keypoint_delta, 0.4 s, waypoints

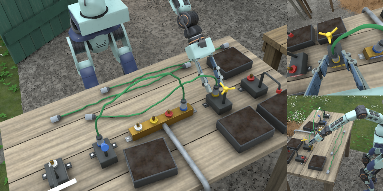R 211 812 848, 32 71 -63, -90 1 -44, 46. Base. Camera 900, -6 71 71, 100 9 0

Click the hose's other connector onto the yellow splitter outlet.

R389453510450556561471530533 B500500500
